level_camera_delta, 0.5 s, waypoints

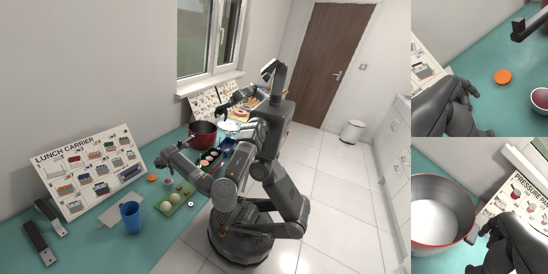R 157 571 1234, 0 100 0, -84 0 55, 37, tips 15 11 124, 15 82 125, 6 43 74, -10 40 66, -21 39 59. L -146 691 784, 15 98 14, 68 0 -73, 43, tips 15 -7 124, 15 -86 125, 6 -44 74, -10 -40 66, -22 -39 60. Base. Camera 764, 4 51 86, 100 -9 0

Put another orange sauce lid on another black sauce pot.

R502500504499500500499t500500500i500500500m500500500r500500500l501500500 L502498503500500500501t500500500i500500500m500500500r500500500l501500500 B502398502
